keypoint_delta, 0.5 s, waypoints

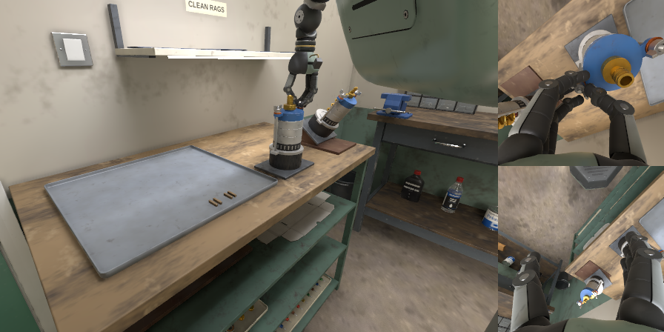R 394 -19 608, 0 100 0, -100 0 -2, 126, tips 0 -75 145, 23 74 147, 0 74 147, -23 74 147. L 166 130 814, 0 100 -1, -98 0 -19, 13, tips 0 14 144, 23 3 144, 0 -16 147, -23 -1 144. Base. Camera 343, 1 40 92, 100 -2 0

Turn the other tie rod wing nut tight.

R501500500 L499500501512500515485500485t500488495i500500500m500513496r500501500 B500500500
